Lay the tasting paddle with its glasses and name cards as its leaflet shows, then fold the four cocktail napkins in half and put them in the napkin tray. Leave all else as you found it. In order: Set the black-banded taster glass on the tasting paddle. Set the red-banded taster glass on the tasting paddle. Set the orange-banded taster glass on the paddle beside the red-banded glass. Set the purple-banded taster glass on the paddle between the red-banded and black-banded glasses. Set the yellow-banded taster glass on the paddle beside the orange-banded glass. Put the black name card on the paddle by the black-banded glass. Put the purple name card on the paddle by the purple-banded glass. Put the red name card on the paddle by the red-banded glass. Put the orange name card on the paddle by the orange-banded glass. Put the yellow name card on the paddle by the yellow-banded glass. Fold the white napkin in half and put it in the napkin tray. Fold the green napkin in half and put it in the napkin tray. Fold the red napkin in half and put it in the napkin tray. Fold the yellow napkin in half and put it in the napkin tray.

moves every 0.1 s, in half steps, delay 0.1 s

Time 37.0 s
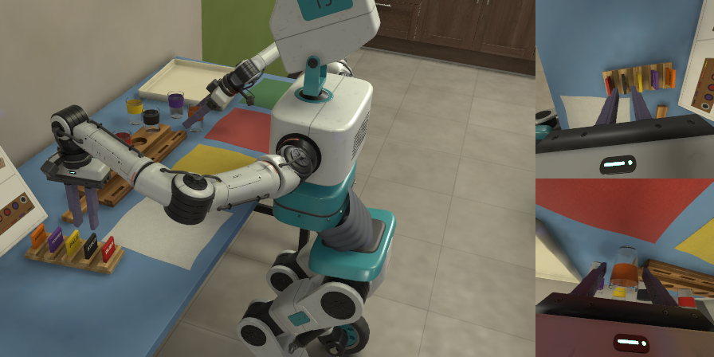C533 R446733685430571512483500401084e547665725 L405717519500600501402500522028e469671486

R500500500502500501460
R501500498500500500460
R500500500500500500460
R500500500500500500460
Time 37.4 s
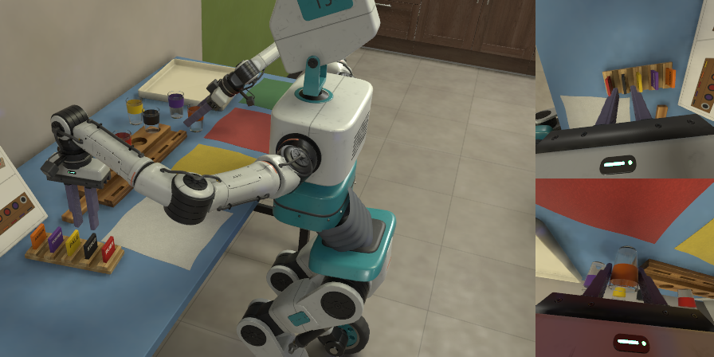C533 R446733685430570512483500401054e547665725 L405717519500600501402500521028e469671486

R500500500500500500490
R500500500500500500490e501494498
R500500500500500500490e499492497 Le504492501
hold
hold
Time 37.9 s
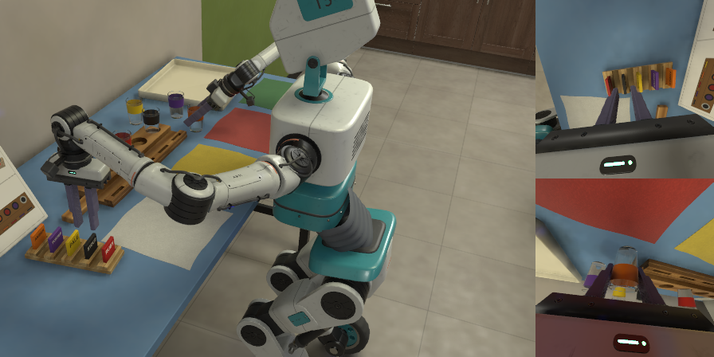C533 R446733685430570512483500401054e547664725 L405717519500600501402500521028e469670486

hold
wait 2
R499476496
R497452491
R494444481
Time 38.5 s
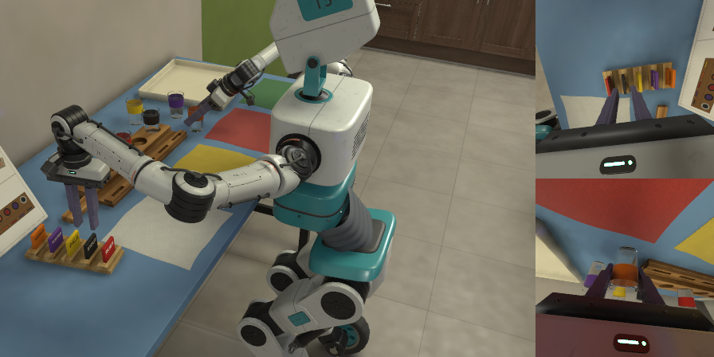C533 R446730685430570512483500401054e548662724 L405717520500600501402500521028e469670486

R488450473
R483466463498498499500
R481480449
R476488437500496500500e446470465
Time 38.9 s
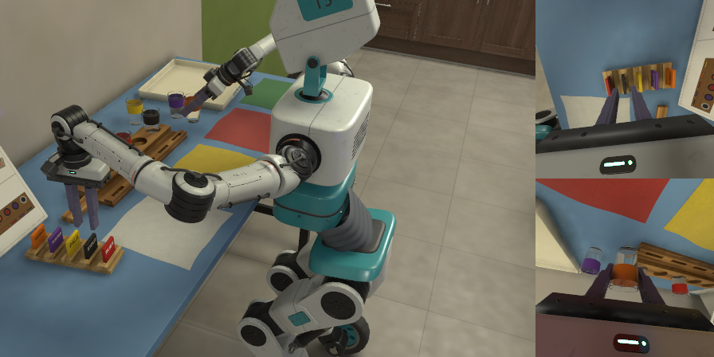C533 R444721679430571511484500401054e544657722 L405717519500600501402500521028e469670486

R471492427e438470459
R467492420e431474452
R467494415499496502500e431478446
R465494413
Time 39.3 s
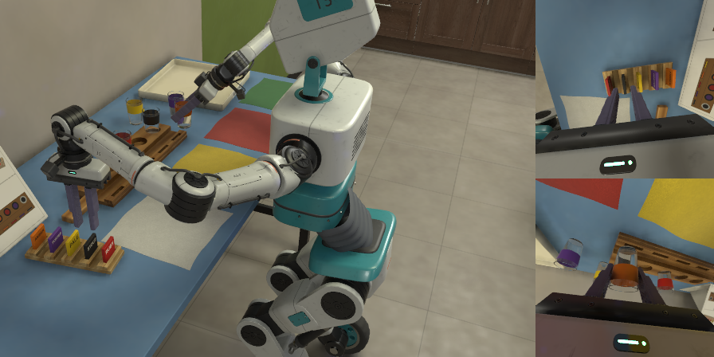C533 R438719664430571511485500401054e531651713 L405717519500600500402500521028e469670486

R465496413
R465496415500498500500
R466498419500496500500
R463498420
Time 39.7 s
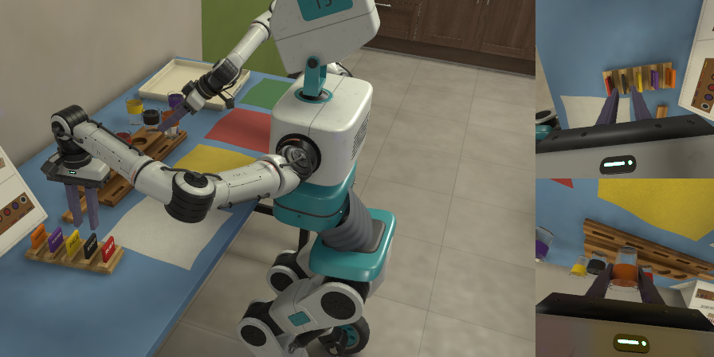C533 R429718643430571509487500401054e513648696 L405717519500600501402500521028e469670486

R463498420
R460500417499502502500
R459500415e456504416
R455500418
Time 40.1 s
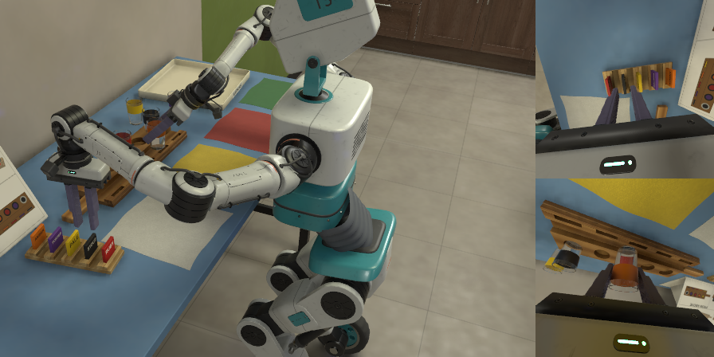C533 R421718625430571509487500401054e503649679 L405717520500600500402500521028e469670486

R454500428500500500500
R454500443500502500500
R452500459499502502500
R445504482499504502500
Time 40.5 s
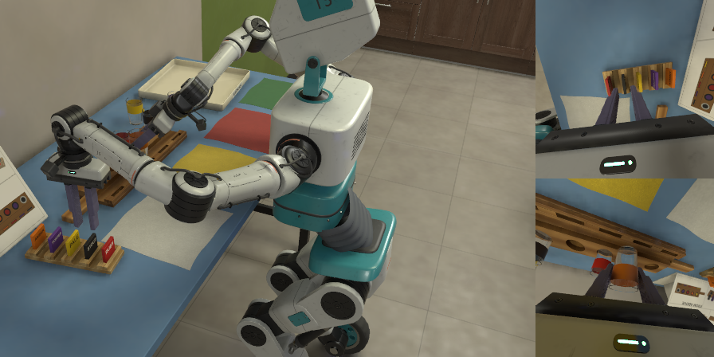C533 R411719610431571511485500401054e496653664 L405717519500600501402500521028e469670486

R434506502499506502500
R430510513499506502500
R432514515499504502500
R445514514
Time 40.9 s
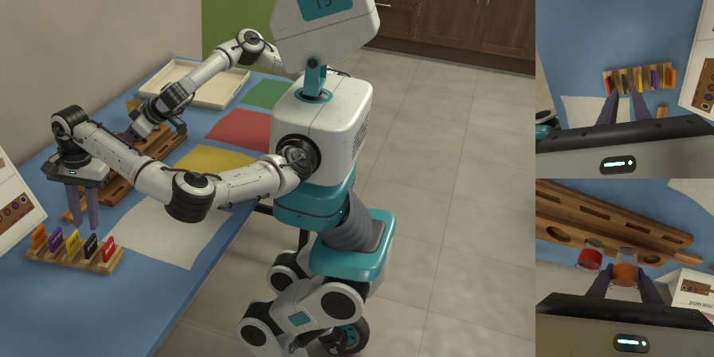C533 R397721610431571513481500402054e492661656 L405717519500600501402500521028e469670486

R463514511
R480508508
hold
hold
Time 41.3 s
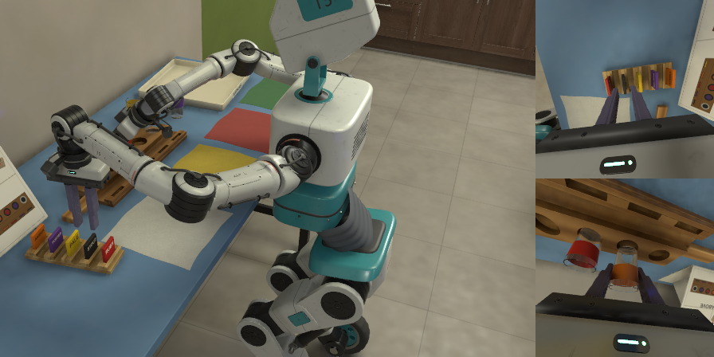C533 R390723612431571513481500402054e491665654 L405717520500600501402500521028e469670486

hold
R500500500500502500500
hold
hold
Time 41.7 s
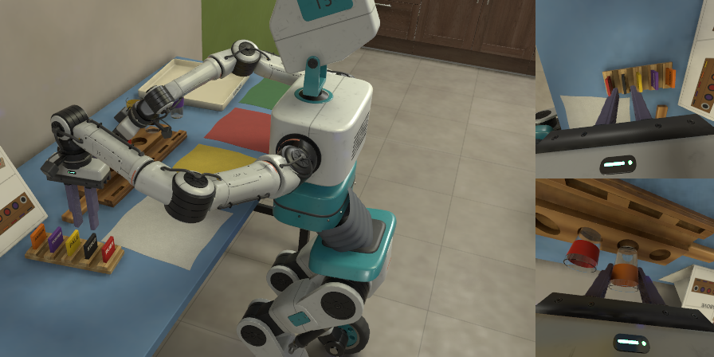C533 R390723612431571514480500402054e491665654 L405717519500600501402500521028e469670486

hold
R500502500
R500506500
R500510500
R500510500
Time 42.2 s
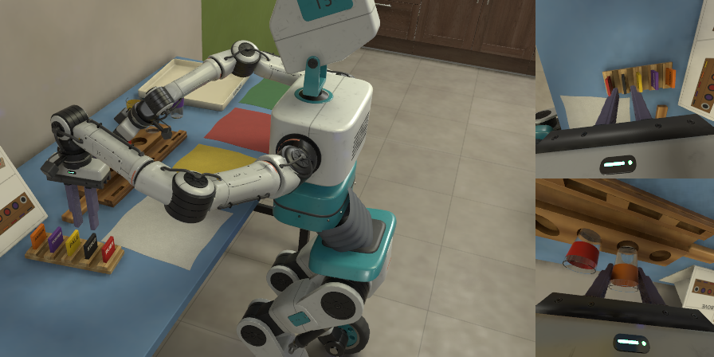C533 R390725612431571514480500402054e491665654 L405717519500600501402500521028e469670486

R500510500
R500512500
R500512500
R500510500
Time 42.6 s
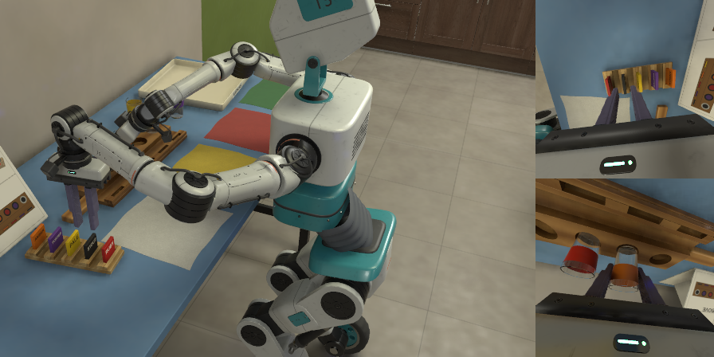C533 R390727612431571514480500402054e490667654 L405717519500600501402500521028e469670486

R500510500
R500512500
R500510500
R502510501
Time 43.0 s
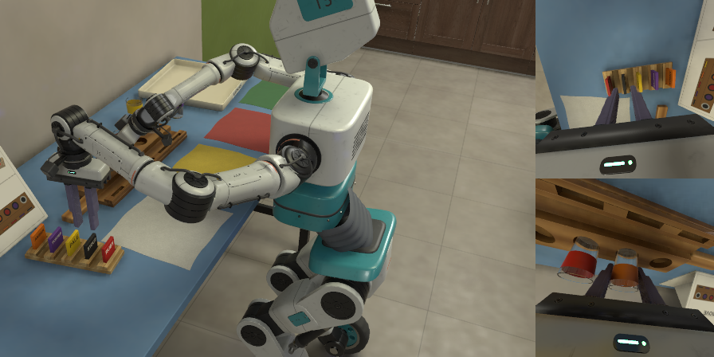C533 R390729612431571514480500402054e490668654 L405717519500600501402500521028e469670486

hold
R500502500
R500502500501500498500
hold
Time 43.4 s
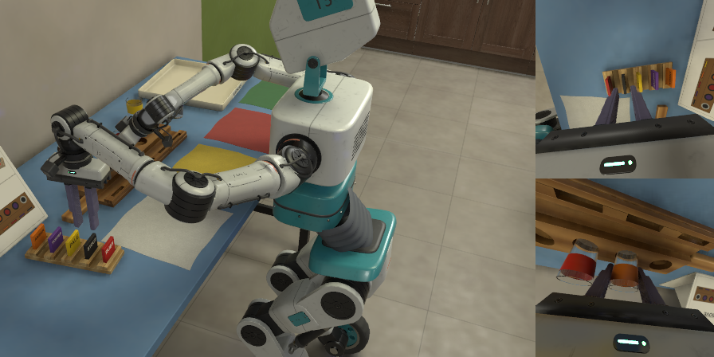C533 R390730612431571514480500402054e490668654 L405717519500600501402500521028e469670486

hold
R500502500500500500511
hold
hold
L500500500
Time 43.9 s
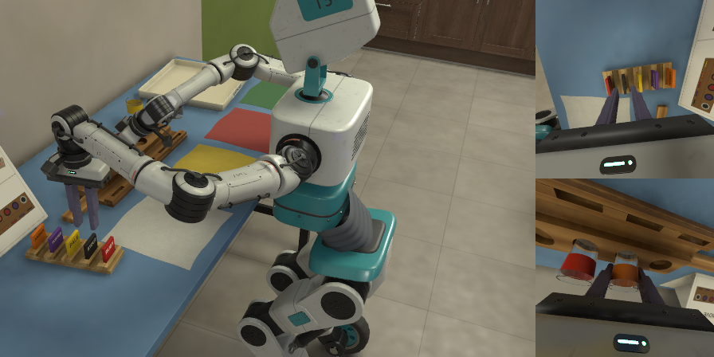C533 R390730612431571514480500402065e490668654 L405717519500600501402500521028e469670486

hold
hold
R516480497
R532458494
R543442491
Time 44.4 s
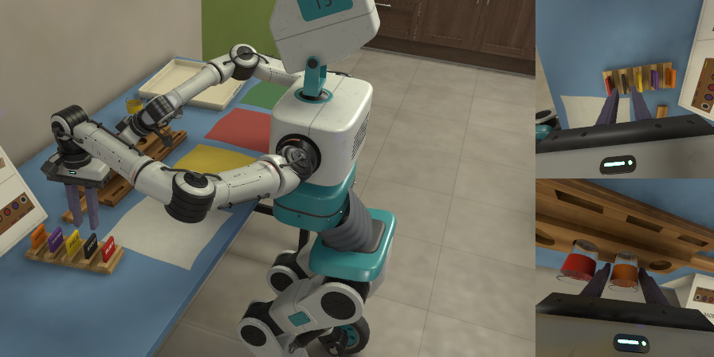C533 R392728612431571514480500402065e491664656 L405717519500600501402500521028e469670486

R549440493
R549446505
R549452523500498500500
R552460547
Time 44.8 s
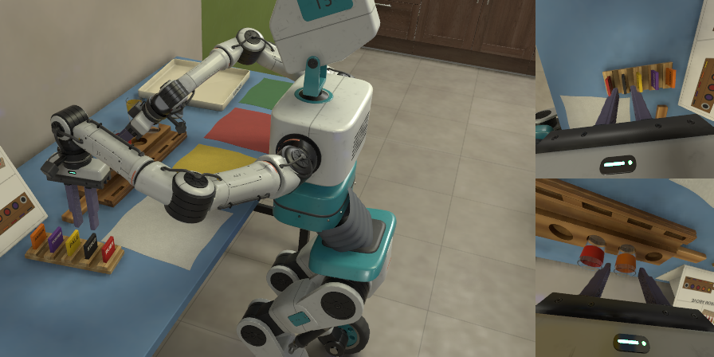C533 R403715612430571514481500402065e496654663 L405717519500600501402500521028e469670486

R553466568501498498519
R548480577501498498500
R544492578
R540500576501502498500
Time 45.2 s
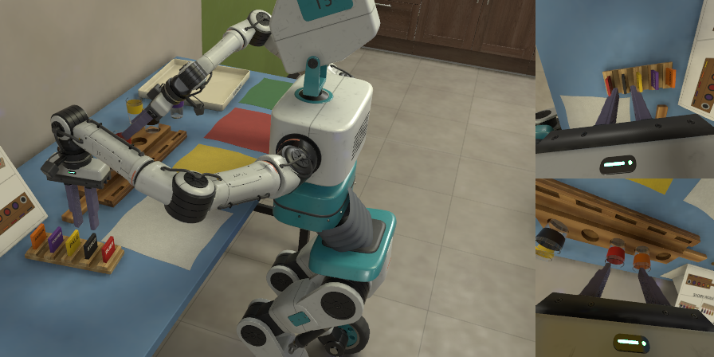C533 R414709626430570512483500401065e504648680 L405717520500600501402500521028e469670486

R538500578501506498500e541486560
R537500580
R537500580500504500500
R536502583500506500500
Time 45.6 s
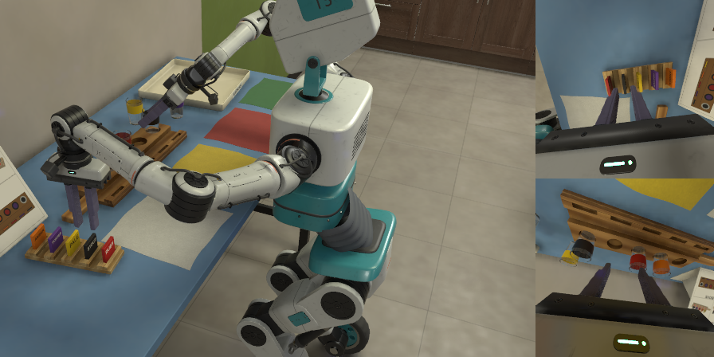C533 R422709643430570514480500402065e514646694 L405717519500600501402500521028e469670486

R536502583501506498500
R534500583501504498500
R533500585501506498500e557506552
R531502586e558508547
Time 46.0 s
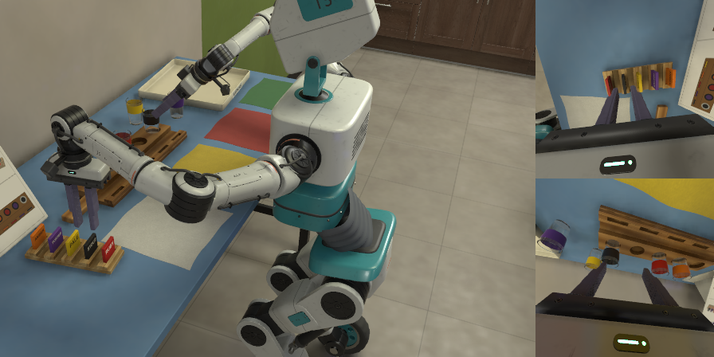C533 R430709661431571516477500403084e526648707 L405717519500600501402500521028e469670486

R528500583500504500500
R525500584500506500500
R523504583501508498500
R521510585501510498500
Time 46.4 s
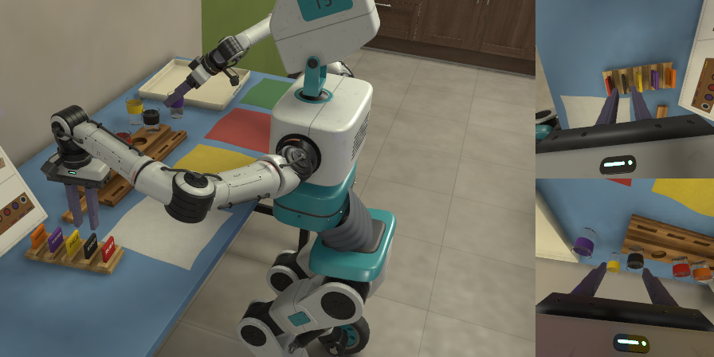C533 R435709677431570518474500403084e536651715 L405717520500600501402500521028e469670486

R519516584500510500500
R516520579502510501500e539522523
R512522571502508501500e532518517
R507518557500506500500
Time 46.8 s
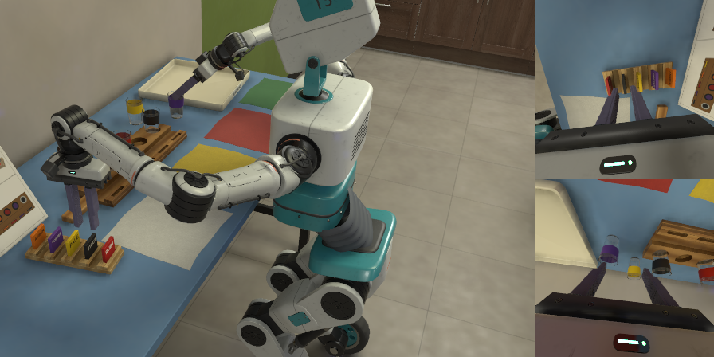C533 R439712695433571523468500405084e546657722 L405717520500600501402500521028e469670486

R505514544500506500500
R503506524
hold
hold
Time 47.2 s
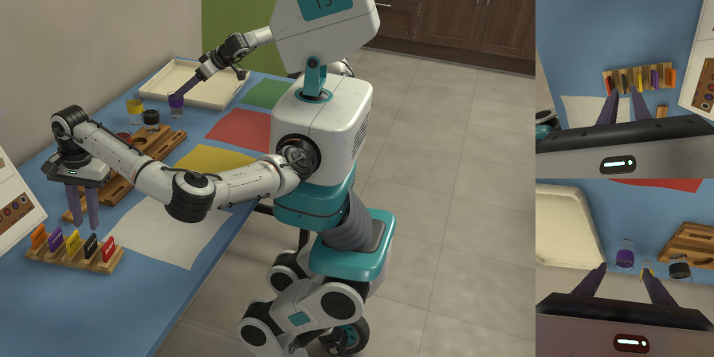C533 R440715705434571525464500407084e550660724 L405717519500600501402500521028e469670486

hold
hold
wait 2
R493512502
R485524506
